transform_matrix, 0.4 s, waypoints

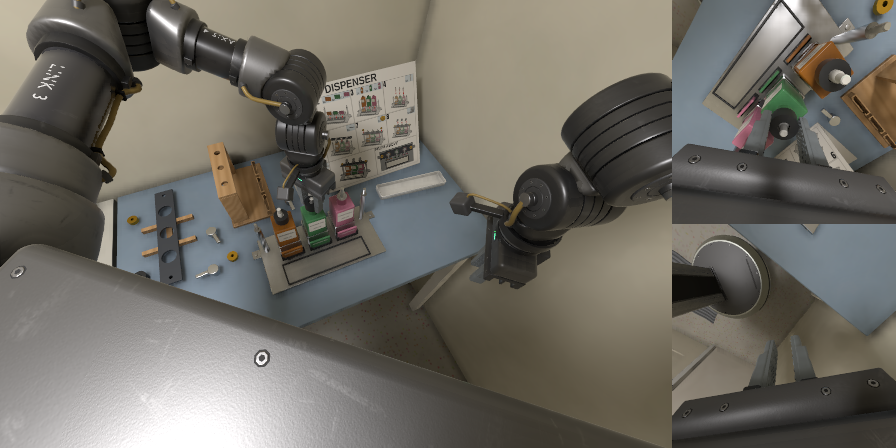R 359 -164 235, 0 0 -100, 100 -4 0, 20. L 463 186 155, 0 0 -100, 34 94 0, 33. Base. Camera 113 20 677, 50 15 -85, 29 -96 0
right matrix: 0.038 0.999 0.002 0.359 0.999 -0.038 0.004 -0.164 0.004 0.002 -1.000 0.235; gripper: 0.020
left matrix: -0.939 0.343 0.004 0.463 0.343 0.939 -0.003 0.186 -0.005 -0.001 -1.000 0.155; gripper: 0.033
base: 0.000 0.000 0.000

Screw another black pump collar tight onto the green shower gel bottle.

right matrix: 0.039 0.999 0.003 0.362 0.999 -0.039 -0.013 -0.164 -0.012 0.003 -1.000 0.235
left matrix: -0.553 0.833 -0.004 0.463 0.833 0.553 0.000 0.186 0.002 -0.003 -1.000 0.147; gripper: 0.000
base: 0.000 0.000 -0.001
